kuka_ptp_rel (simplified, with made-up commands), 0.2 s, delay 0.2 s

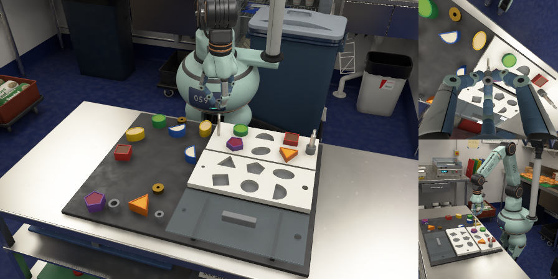R joints -18 11 117 -2 48 -73, 387 129 155, -1 0 -100, -4 100 0, 15, tips 0 -17 146, 14 7 146, -13 7 146. Torso joints 314. Base. Camera 1255 361 711, -76 -23 -61, -29 96 0

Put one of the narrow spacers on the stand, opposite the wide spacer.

PTP_REL {A1 0.06, A2 0.60, A3 0.27, A4 -0.02, A5 -0.86, A6 -0.01}
GRIP(0.5)
